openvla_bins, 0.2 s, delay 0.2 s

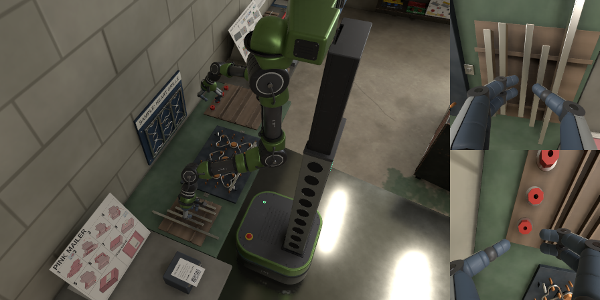R -79 -287 1999, 10 64 76, 99 -4 -10, 42, tips 0 -30 129, 12 29 131, -12 29 131. L -150 279 1543, 7 58 81, -41 76 -51, 22, tips 0 21 145, 12 -19 147, -12 -19 147. Base. Camera 2211, -4 -65 -76

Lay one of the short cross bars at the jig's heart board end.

128 128 128 128 128 128 85 128 128 128 128 128 128 128 128 128 128 126 130 127 128 128 33 128 125 127 128 132 127 128 131 127 128 128 128
